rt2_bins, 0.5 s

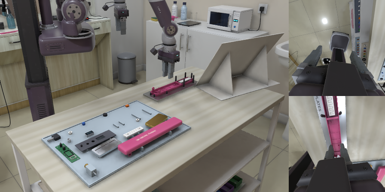R 451 -299 96, 0 1 -100, 43 -90 -1, 24. L 333 108 235, 0 0 -100, 0 -100 0, 94. Base. Camera -70 -1414 572, 30 85 -43, 94 -34 0

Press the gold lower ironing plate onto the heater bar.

0 40 89 129 128 128 139 190 128 128 128 128 128 128 0 128 128 128
